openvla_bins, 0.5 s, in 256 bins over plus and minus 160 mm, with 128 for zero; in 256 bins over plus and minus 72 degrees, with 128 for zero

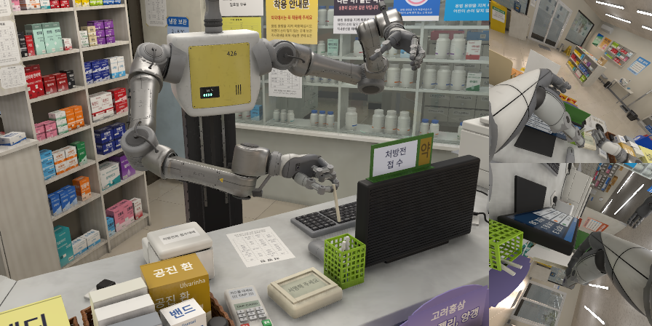R 222 64 1219, 66 47 -59, 75 -31 59, 0, tips 18 43 122, 19 60 123, 7 48 70, -11 45 62. L 427 -305 1405, -58 66 -48, -76 -23 61, 104, tips 9 10 133, 25 -112 135, 7 -113 135, -11 -113 131. Camera 732, -4 -94 -34

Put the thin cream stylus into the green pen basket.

128 130 127 129 128 129 0 128 128 128 128 128 128 128 128 128 128 128 128 128 128 129 128 128 128 255 128 128 128 128 128 128 128 128 128 128 128 128
